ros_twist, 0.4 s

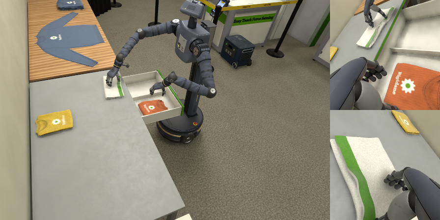R 706 -58 823, 0 0 -100, 87 50 0, 85, tips 14 -3 125, 21 96 126, 4 98 125, -13 97 122, -27 94 107. L 429 259 880, 0 0 -100, -76 65 0, 68, tips 15 -6 125, 21 -88 125, 4 -89 125, -12 -89 122, -27 -89 109. Base. Camera 1016 1497 2026, -34 -63 -69, -91 40 8

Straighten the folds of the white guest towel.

right_twist: {linear: {x: -0.004, y: 0.004, z: 0.001}, angular: {x: -0.01, y: 0.00, z: -0.39}}
right_gripper: {position: 0.066}
right_thumb: {thumb_x: -0.002, thumb_y: 0.035, thumb_z: 0.004}
right_index: {index_x: 0.000, index_y: -0.016, index_z: 0.002}
right_middle: {middle_x: 0.002, middle_y: -0.009, middle_z: -0.001}
right_ring: {ring_x: 0.000, ring_y: -0.008, ring_z: 0.000}
right_little: {little_x: 0.000, little_y: -0.006, little_z: 0.002}
left_twist: {linear: {x: 0.000, y: 0.000, z: 0.000}, angular: {x: 0.00, y: 0.00, z: 0.00}}
left_gripper: {position: 0.068}
left_thumb: {thumb_x: 0.000, thumb_y: 0.000, thumb_z: 0.000}
left_index: {index_x: 0.000, index_y: 0.000, index_z: 0.000}
left_middle: {middle_x: 0.000, middle_y: 0.000, middle_z: 0.000}
left_ring: {ring_x: 0.000, ring_y: 0.000, ring_z: 0.000}
left_little: {little_x: 0.000, little_y: 0.000, little_z: 0.000}
cmd_vel: {linear: {x: 0.000, y: 0.000}, angular: {z: 0.000}}
